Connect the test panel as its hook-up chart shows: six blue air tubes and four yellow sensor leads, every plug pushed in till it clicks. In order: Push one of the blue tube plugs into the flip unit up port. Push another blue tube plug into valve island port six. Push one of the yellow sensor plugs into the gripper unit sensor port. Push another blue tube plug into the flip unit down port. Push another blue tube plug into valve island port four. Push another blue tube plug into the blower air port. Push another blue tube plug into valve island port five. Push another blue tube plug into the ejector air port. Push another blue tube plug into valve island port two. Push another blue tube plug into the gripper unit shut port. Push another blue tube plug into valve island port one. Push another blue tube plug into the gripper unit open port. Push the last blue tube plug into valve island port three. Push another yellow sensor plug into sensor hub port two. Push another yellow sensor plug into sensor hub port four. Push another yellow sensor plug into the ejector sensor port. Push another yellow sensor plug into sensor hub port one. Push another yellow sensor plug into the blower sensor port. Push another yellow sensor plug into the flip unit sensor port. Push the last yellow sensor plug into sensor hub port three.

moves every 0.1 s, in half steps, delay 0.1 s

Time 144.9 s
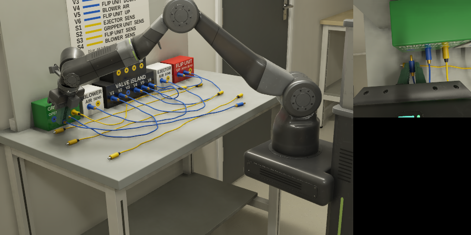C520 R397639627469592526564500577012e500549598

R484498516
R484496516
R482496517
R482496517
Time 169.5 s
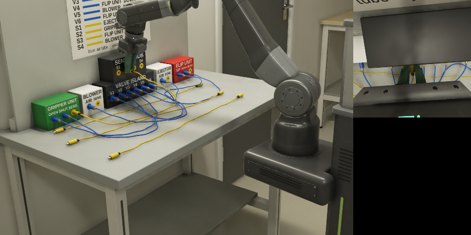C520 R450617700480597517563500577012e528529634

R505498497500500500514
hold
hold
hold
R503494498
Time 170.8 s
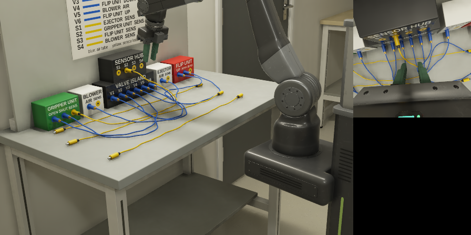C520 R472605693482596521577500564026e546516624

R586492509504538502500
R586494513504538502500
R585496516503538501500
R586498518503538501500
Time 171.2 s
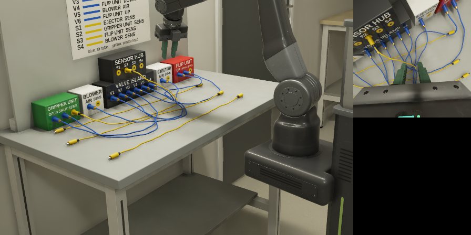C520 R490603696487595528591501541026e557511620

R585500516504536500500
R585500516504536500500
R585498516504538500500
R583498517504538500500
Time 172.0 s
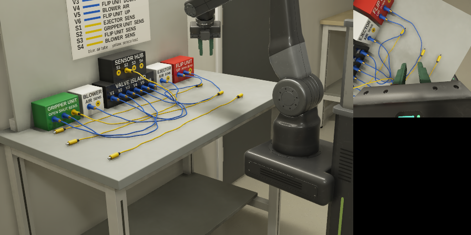C520 R526604704505593535599500486026e570508616

R566542520503538498500
R553556521503538498500
R534570520503536498500
R519578517503536498500
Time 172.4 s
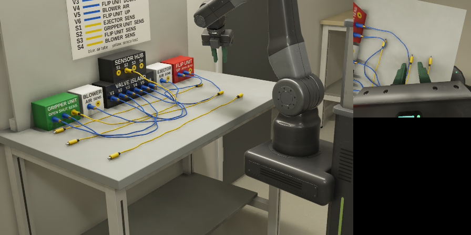C520 R539614708515593535591500459026e569509621

R502586515503532498500
R491586512503524498500
R489568509502514499500
R494544506
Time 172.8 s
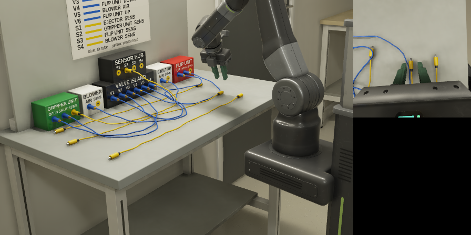C520 R539632712524592532581500441026e558515633

R498522501
hold
hold
hold
hold
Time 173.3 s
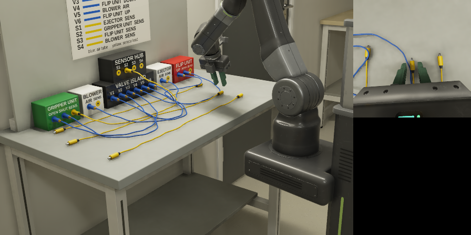C520 R539637712524592532580500440026e555517638

hold
R499498498
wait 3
R501504497500500500490
R501512497
R501520497
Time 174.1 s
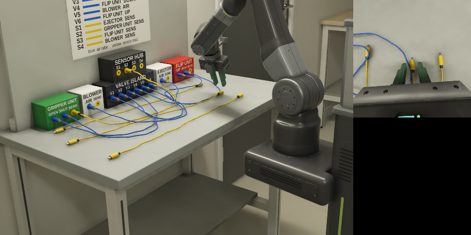C520 R538637712524592532580500440026e554517638

R502526499
R502532499
R502534499
R501524497
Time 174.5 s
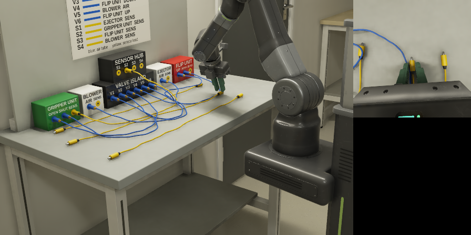C520 R538644712524592532580500440016e552520641

R501514497
hold
R501506497500500500500
R502506499500500500484
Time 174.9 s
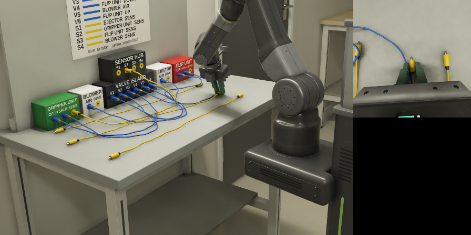C520 R538646712524591533580500440016e550521643

hold
hold
hold
hold
hold
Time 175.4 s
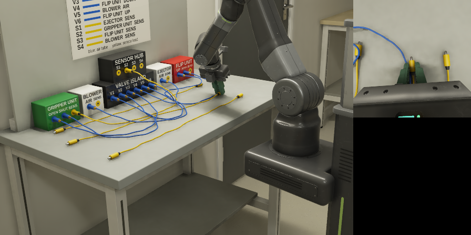C520 R538646712524591533580501440013e551521643

R502496496
R502478496
R502450499500496500500
R502420499500490500500
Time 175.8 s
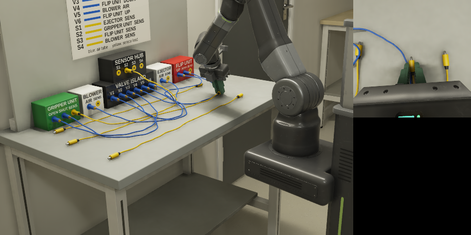C520 R538644712524591533580500440013e551520641

R501410497500482500500
R496416498500472500500
R492426498500466500500
R485428497499464498500
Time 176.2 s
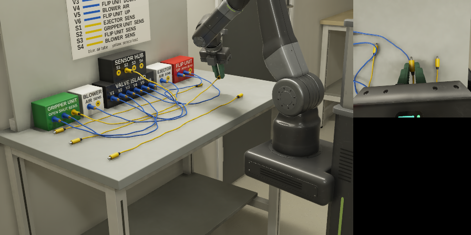C520 R538627712519591535587500451013e560513631

R474434494500464500500
R465440490500464500500
R454450487500464500500
R444460486500462500500
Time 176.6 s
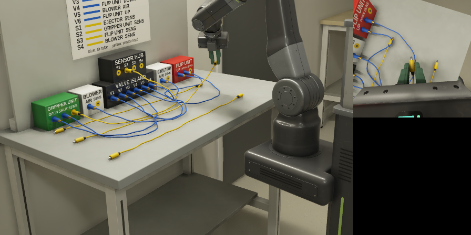C520 R533613711509591539597500477013e567509622

R438470487500462500500
R435480486500464500500
R431490484500464500500
R431496484501464502500
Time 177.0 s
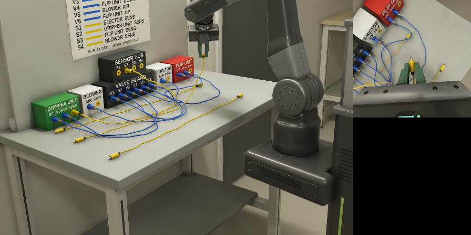C520 R520606708499591540600499504013e568509619

R431498484499464503500
R431498484498464501500
R431500484500462500500
R431502484500462500500
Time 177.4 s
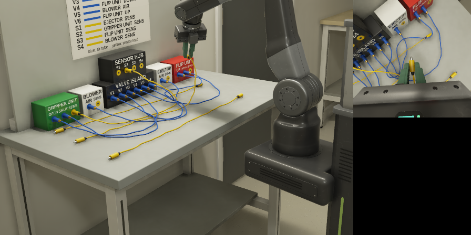C520 R505606704488592538595500531013e564510619

R433504487501464502500
R432508490499464503500
R433514495498464501500
R436522501500464500500
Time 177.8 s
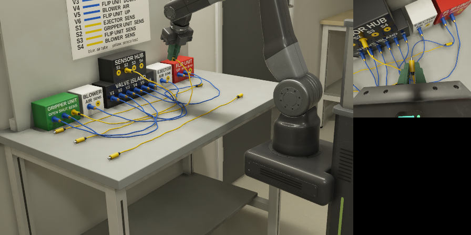C520 R489607702477591534583500556013e558511621

R440534516500466500500
R443542533501470502500
R449536540501480502500
R461520536
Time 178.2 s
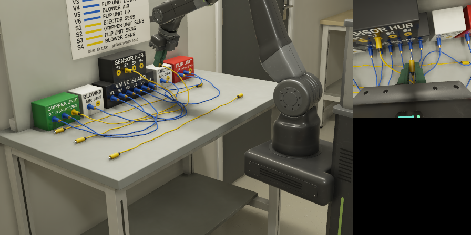C520 R476614705470592527567500575013e548517629

R476506523
R491498508
R498496501500500500500
hold
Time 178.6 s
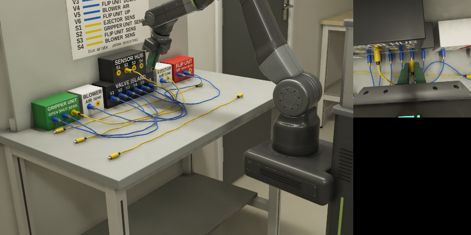C520 R470617710469591526564500577013e543521634

R502500499
hold
hold
R503498498
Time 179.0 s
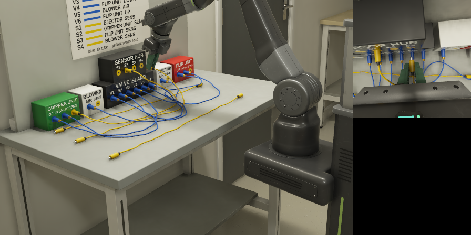C520 R469617711469591526564500577013e542521634

hold
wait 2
R498498504
R492496509
R490496510
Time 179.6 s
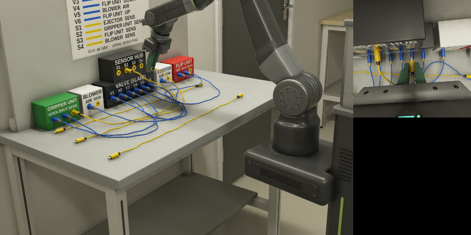C520 R469617711469591526564500577013e542521634

R490496510
R488496511
R486496512
R485498513
